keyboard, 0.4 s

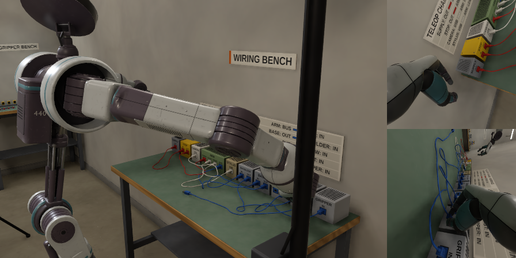R 421 686 1313, 57 70 44, -60 -2 80, 0, tips 22 44 152, 25 74 155, 9 56 79. L -217 536 2162, -2 92 38, -100 0 -5, 14, tips 21 -34 153, 23 -83 155, 9 -54 93. Base. Camera 739, 0 27 96, 100 2 0

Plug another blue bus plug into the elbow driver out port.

R> a3 f1 s4 thumb -1 -13 7 index -3 11 7 middle 0 1 -2
